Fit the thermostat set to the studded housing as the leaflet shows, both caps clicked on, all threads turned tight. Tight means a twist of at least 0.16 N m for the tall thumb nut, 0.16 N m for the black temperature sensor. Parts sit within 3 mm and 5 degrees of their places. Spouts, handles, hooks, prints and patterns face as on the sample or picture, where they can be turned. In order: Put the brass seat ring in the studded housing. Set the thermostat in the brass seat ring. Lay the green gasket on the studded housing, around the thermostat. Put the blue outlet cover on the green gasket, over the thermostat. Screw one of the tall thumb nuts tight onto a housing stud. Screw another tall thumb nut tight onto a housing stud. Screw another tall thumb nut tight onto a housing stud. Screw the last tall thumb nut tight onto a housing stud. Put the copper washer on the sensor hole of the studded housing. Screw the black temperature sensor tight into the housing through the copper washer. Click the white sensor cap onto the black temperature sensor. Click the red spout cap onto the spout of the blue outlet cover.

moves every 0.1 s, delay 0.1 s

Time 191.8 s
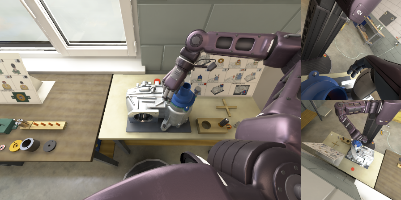C556 R523597321499600500432500427032t513517604i520561605m505562605r492534555l482533550e591542305 E480557

R496499504500482500500t500502501i500497501m500497501r500500501l500500501
R499499500501481500500t500501501i500496501m500496501
R500500499501482500500t499499501i500497500m500497501e487494509
R500500499500489500500t500503500i500495500m500495500
R499499499500499500500t500504499i500497499m500498499r500500499
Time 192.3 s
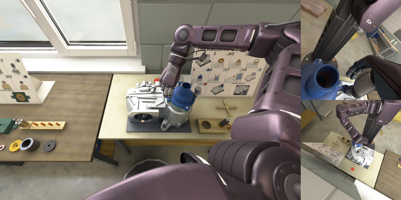C556 R521597324500600500457500410019t513524604i520555606m505556605r492534556l482533550e583539312 E480557

R499499499500512500500t502516495i499491498m500492497r500500498l501500498e507497494
R500499499500524499500t500505499i500497499m500497499r500500499l501500499
R500500499500539499500t501514494i499492497m500492497r500500498l500500498
R500500499500552500500t499497501i500501500m500501501r500500501l500500501
R500500498500558501500t501507498i499496499m500496499r500500499l500500499
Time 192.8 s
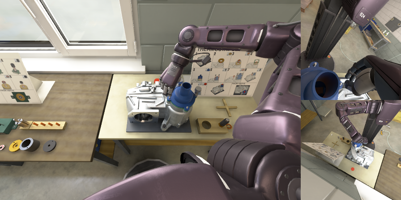C556 R522597324501600500433501426000t513535602i519547604m505549603r492534554l482533549e588539308 E480557

R499499498500558500500t500494503i501503502m500502502r500500501l500500501
R498499499500556500500t499491503i501504502m500503502r500500501
R498499499500553500500
R499499499500545501500
R499499500500537501500i500501500
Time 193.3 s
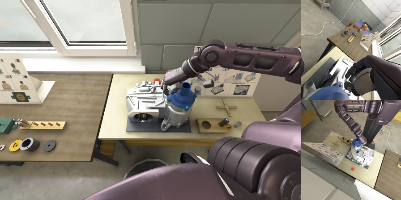C556 R521597324501600500401501515008t513529604i520550605m505550605r492534555l482533550e602546292 E480557

R499500500500524500500
hold
hold
hold
Rt500492500i500509500m500509500
R499500500500497500500
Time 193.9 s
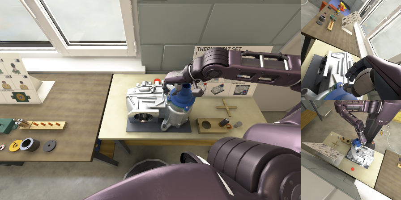C556 R521597323500600500413500550011t512527604i520551605m505551605r492534555l482533550e604547289 E480557

R499500500500488500500t500493500
R499500500500476500500
R499500500500464500500
R499500500500454500500
R499500500500447500500
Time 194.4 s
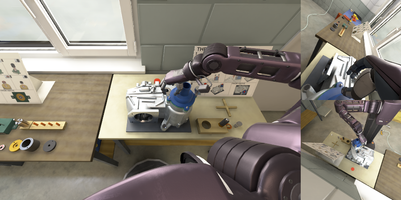C556 R521597324500600500402500521028t512519604i520560605m505560605r492534555l482533550e603546291 E480557

R499499500500443500500
R498499499500441500500
R498499499500441500500t500502500i500498500m500498500
R498500499500449500500t500505500i500495500m500495500e468491529
R499500499500461500500m500495500e473488521
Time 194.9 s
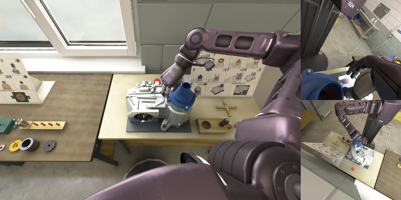C556 R522597323501600500429500430028t512519604i520560605m505559605r492534555l482533550e590542307 E480557

R500500499500477500500t500504500i500495500m500495500
Rt500504500i500495500m500496500e493492504
R500499499500507500500m500497500
R499499499501520500500t501504499i500497499m500497499
R500500499501536500500t501500500i500499500m500499500
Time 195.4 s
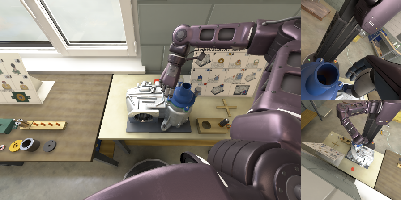C556 R522597324500600500456500410014t512526604i520552605m505552605r492534555l482533550e583538312 E480557

R500500499500549500500t501505499i500497499m500497499
R500500499500557500500t501513496i499493498m500493497r500500498l500500498
R499499499500559500500t499499500i500501500m500501500r500500499l501500500
R499499499500557500500t499496501r500500501l500500501
R499499499500554501500r500500501
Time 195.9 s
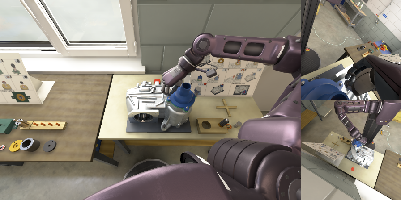C556 R522598324501600500404501473000t513535602i519547604m505547603r492534554l482533549e598543298 E480557

R498499499500549501500
R498500499500539501500t500499501
R499500500500527500500
R499500500500514500500
hold
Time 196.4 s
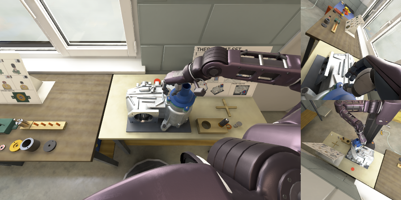C556 R521597324500600500411500546011t512527604i520551605m505551605r492534555l482533550e604548289 E480557

R499500500
hold
R499499500t500495500i500505501m500505501
R499495500t500489500i500511501m500511501
R499489500t500489500i500510500m500510500
R497484504496498500500
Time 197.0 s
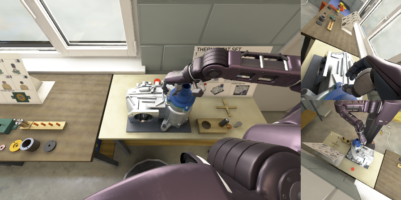C556 R521597324500600500413499550020t512523605i520556606m505556606r492534555l482533550e604547289 E480557

R494481509492496501500
R490486517488494503500i500501500
R487495523485493504500e482484524
R486504526484493504500
R486509526484493505500
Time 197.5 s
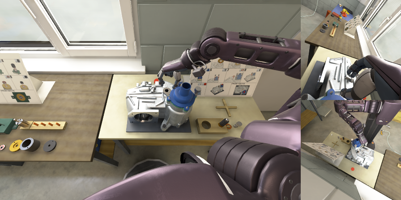C556 R518590329497599485410504543034t512516605i520562605m505562605r492534555l482533550e599542296 E480557

R486515524485493506500
R487521523485493506500
R487525523485494506500
R487527523485494506500
R487527523486494507500
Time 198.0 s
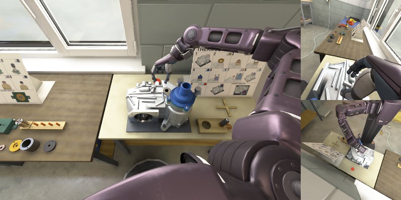C556 R512598341491590457405505530034t512516605i520562605m505562605r492534555l482533550e585543311 E480557

R488526521486494507500
R491520516489496505500
R494513510493498503500
R497506504497499502500
hold
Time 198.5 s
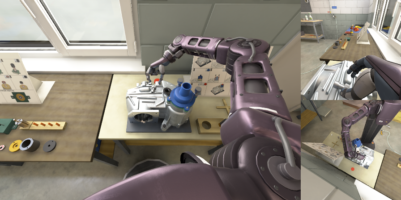C556 R507609350487577437402500520034t512516605i520562605m505562605r492534555l482533550e568555321 E480557

hold
hold
hold
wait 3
R500503497t501504500i500499500m500499500
R500508495t501509498i500496499m500497499r500500499l501500499
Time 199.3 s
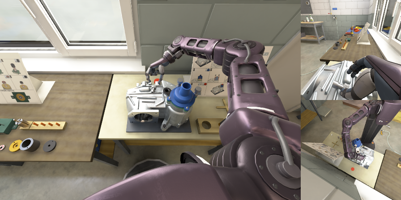C556 R506610351487576437402500520034t512516605i520562605m505562605r492534555l482533550e567556322 E480557

R499512494t500504499i500498500m500498500r500501500l501500500
R499513494t500499500
R499511496r500500501
R499509498
R499508499e500510498
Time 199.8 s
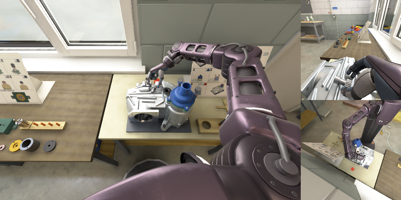C556 R506616349487576437402500520029t513519604i520560605m505560605r492534556l483533550e567559321 E480557

R499507499e500510498
R500504499
hold
hold
Rt500505500i500495500m500496500
hold
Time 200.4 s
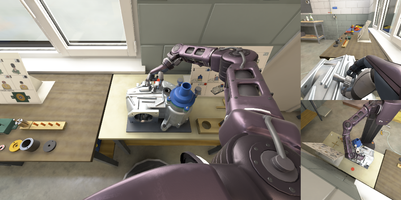C556 R506618349487576437402500520029t513519604i520560605m505560605r492534556l483533550e567562321 E480557

R499500498t500505500i500495500m500496500
Rt500499500i500495500
Rt500503499i500498499
Rt500510498i499497499m500497499r500500498l500500498
Rt501516496i499495498m500495498
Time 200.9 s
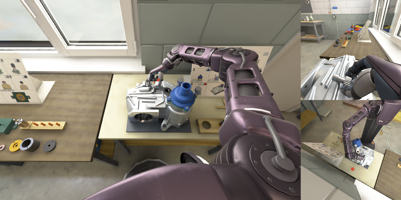C556 R506618349487576437402500520022t513521604i520555605m505556605r492534556l483533550e567562321 E480557

Rt501516496m500494498r500500497
Ri499492498m499493498l500500498
Rm499492497r500500498
Rr500500498l501500498
Rr500500498l501500498
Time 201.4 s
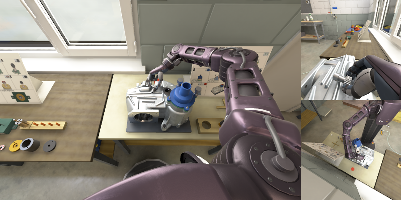C556 R506618349487576437402500520019t513524604i520555605m505556605r492534552l482533547e567562321 E480557

R499500499
Rr500500498l500500498
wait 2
R499496499r500501498l500501499
R500492499
R500486499
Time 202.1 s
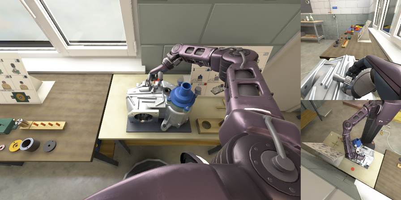C556 R506618349487576437402500520019t513524604i520555605m505556605r492534549l482534544e567562321 E480557

R500483499501500500500
R499484499r499501499l500501499
R499488499
R499493499
hold
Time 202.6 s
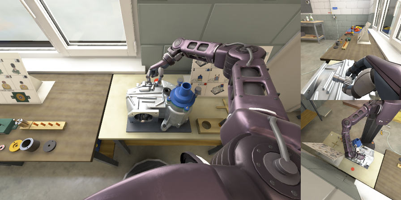C556 R506611349487577437402500520019t513523604i520554605m505556605r491535547l482535543e569559321 E480557

hold
hold
R499494498502500499500
R499488498505500499500
R499478498510500498500
R499469497514500497500
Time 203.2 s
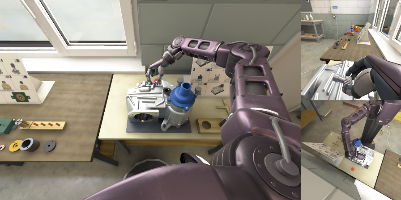C556 R506609349488579440402500520019t513523604i520554605m505556605r491535547l482535543e570557320 E480557

R499464497516500497500
R499463496517500497500e518473489
R499463496517500497500e516474489
R499462496517500496500e514476489
R499463496517500496500e512478489
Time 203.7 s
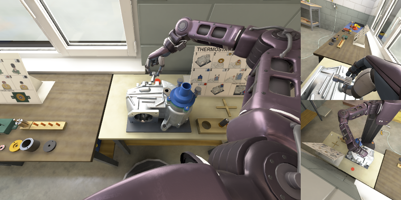C556 R506593349492593464402500520019t513523604i520554605m505556605r491535547l482535543e579545315 E480557

R499463497517500497500
R499464497517500497500
R499467497516500497500
R499475497512500497500
R499483498507500498500
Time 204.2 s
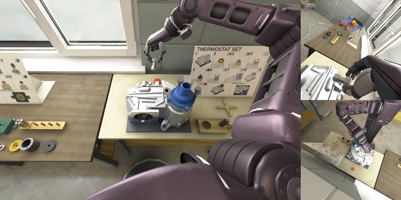C556 R506575348498600493402500520019t513523604i520554605m505556605r491535547l482535543e584535311 E480557

R499492499503500499500
R499497499
hold
Rt500514495r500501500
hold
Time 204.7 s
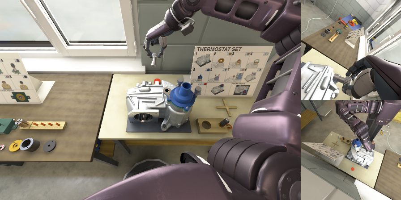C556 R506571348500600500402500520019t513523604i520554605m505556605r491535547l482535543e584533310 E480557

hold
B499499499
B494493493
B483483481
B472473468
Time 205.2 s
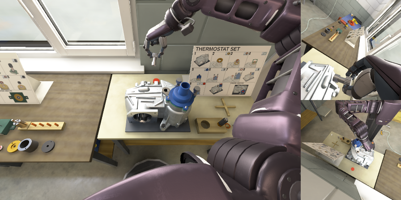C556 R506571348500600499402501520019t512523604i520554605m505556605r492536547l482535543e584533310 E480557

R505497496501500501500 B463465458
B460462455
R500499499 B461463457
B467469463
B478478474
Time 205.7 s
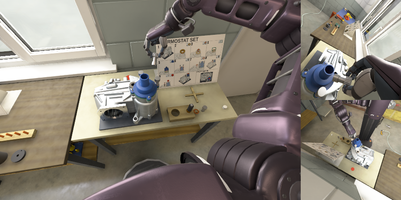C556 R506571349499600500402499520019t512523604i520554605m505556605r492536547l482535543e579533312 E480557

B491491488
hold
hold
hold
hold
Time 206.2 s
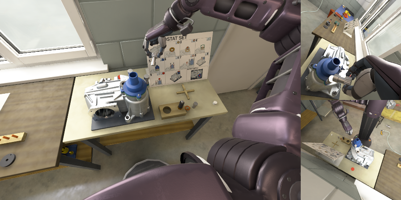C556 R506571348500600500402500520019t512523604i520554605m505556605r492536547l482535543e585533309 E480557

hold
hold
hold
R497501497500496502500
R497502495501491505500
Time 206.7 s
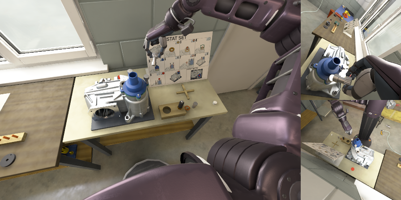C556 R506571348500600500402500520019t512523604i520554605m505556605r492536547l482535543e584533310 E480557

R497504493501487508500
R496505492502484509500
R494505491502483509500
R494506491503483509500
R494506491503483510500
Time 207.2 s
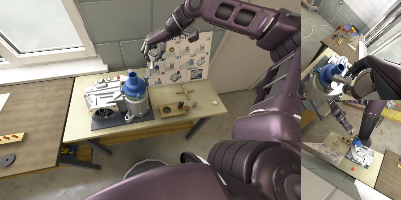C556 R503573345485599501401486494019t512523604i520554605m505556605r492536547l482535543e585538310 E480557

R495506491504484510500
R495506491505484509500
R495506491505483509500t502514496
R494506491505483509500
R494506492506484509500e498507502
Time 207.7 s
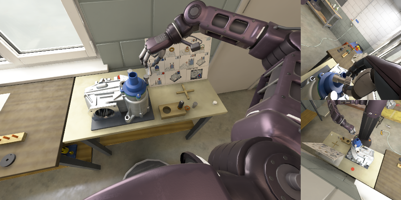C556 R500577341469595502411471464019t512523604i520554605m505556605r492536547l482535543e586545311 E480557

R494506491507485509500
R494506491507485509500
R495506491508484509500
R495506491508485509500
R494506491509485509500
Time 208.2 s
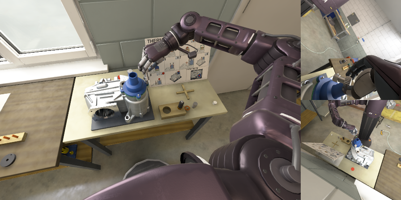C556 R497580337453588503430465438019t513523604i520554605m505556605r492536547l482535543e584550312 E480557

R494506491509485509500
R494506492510486509500
R495507491510487509500
R495507491511486509500
R494506491511486509500e497503502
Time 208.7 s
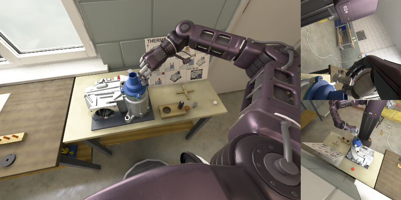C556 R494584333439579503454468417019t513523604i520554605m505556605r492536547l482535543e582554313 E480557

R494506491512487508500e497502502
R494506491512488508500
R495507491513489509500
R494507491513489509500
R495510492513489509500
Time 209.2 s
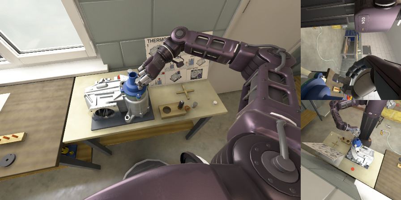C556 R491587329426567505478482404019t513523604i520554605m505556605r492536547l482535543e581557314 E480557

R495512493513489508500
R497515495510492506500
R499514497507495504500
R500508499
R500502499
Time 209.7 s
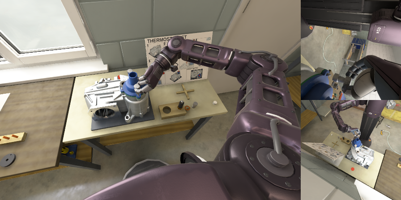C556 R490593327419558504493498400019t513523604i520554605m505556605r492536547l482535543e580561314 E480557

Rt500514496
hold
hold
R500502499501500501500
R500505498502501501500
R500506498502501501500
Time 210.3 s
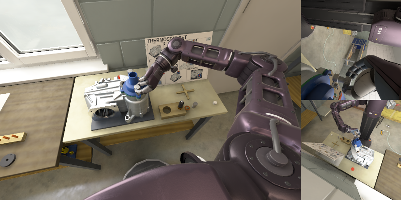C556 R490594327418557505493498400019t513523604i520554605m505556605r492536547l482535543e580562314 E480557

R500505498
R500505499
R499505499
R499504499
R499503499
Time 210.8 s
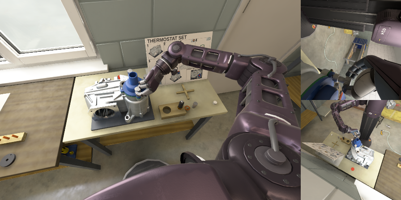C556 R490597327418557506492500400019t513523604i520554605m505556605r492536547l482535543e581563313 E480557

hold
hold
R499501499500504500500
R499501498500507499500e508496495
R499501498500510499500
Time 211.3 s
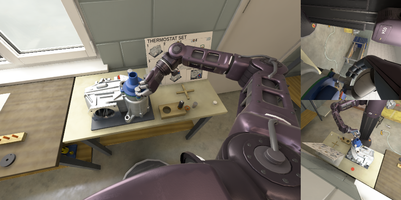C556 R490597327418557509489500401019t512523604i520554605m505556605r492536547l482535543e581564313 E480557

R499501498500512500500
R499501497500513500500
R499501497500513500500
R498501497500513500500
R498501498500513500500
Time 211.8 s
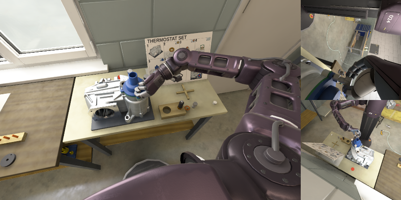C556 R490597327422557526468500405019t512523604i520554605m505555605r492536547l482535543e587562309 E480557

R498501498500513500500
R498501498500513499500
R498501498500513499500
R498501498500513500500
R498501498500513500500e506491496
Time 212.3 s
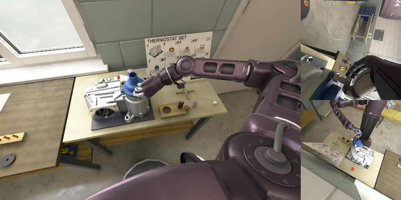C556 R490597326430557543448500415019t512523604i520554605m505555605r492536547l482535543e591560305 E480557

R498501498500513500500
R498501498500513500500
R498501498499513500500
R498501498499513499500
R498501498500512499500
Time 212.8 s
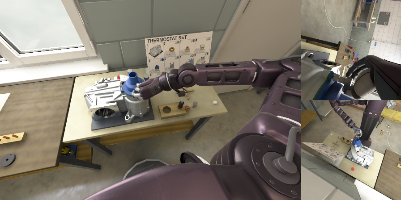C556 R490597326441557558430500429019t511523604i520554605m505555605r492536547l482535543e593556304 E480557

R498501497500511500500
R498501498500510501500
R498501499500507500500t503514496
hold
hold
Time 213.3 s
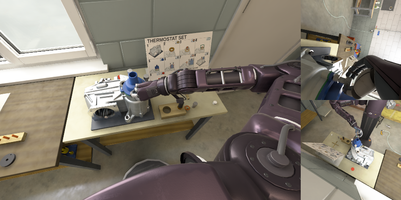C556 R489597326451557566420500440019t512523604i520554605m505555605r492536547l482535543e593559303 E480557

hold
R500500500
R500498500
R499497500
R499497499
hold
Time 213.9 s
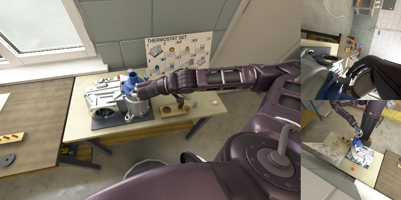C556 R489597326451557566420500441019t513523604i520554605m505555605r492536547l482535543e593558303 E480557

hold
R500499499t500511498i499495499m500494498
R500500499t500504499i500498499m500498499
Rt500499500i500501500m500501500
R499500499t500497500i500503500m500503500
Rt500495500i500505500m500505500
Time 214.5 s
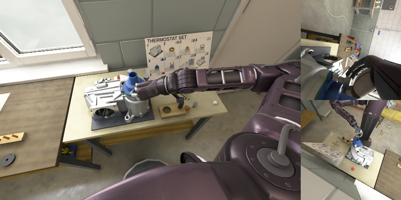C556 R489597326451557566420500441022t514522604i520556605m505557605r492536547l482535543e593558303 E480557

Rt500492500i500509500m500507500r500500501l500498502
R499500500499498496500t499494500i500506500m500505500r500498505l500498505
R498499500498495491500t499497500r500499504l500499504
R498498501497493487500l500500502
R498499501496492484500r500500502l500500501e484479516
